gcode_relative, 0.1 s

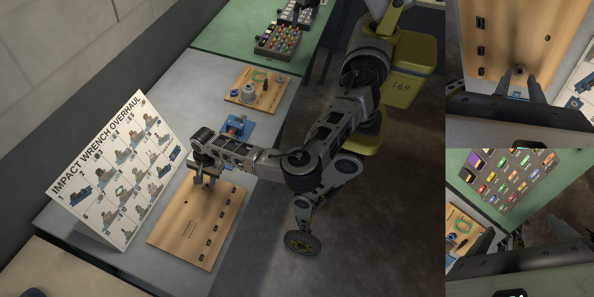R 329 -431 189, 0 0 -100, -50 -87 0, 110. L 399 464 61, 0 0 -100, 100 0 0, 34. Base. Camera 131 927 911, 25 -56 -79, -91 -41 0

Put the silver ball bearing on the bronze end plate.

T2 G91 G1 X-0.1 Y0.1 Z-3.2
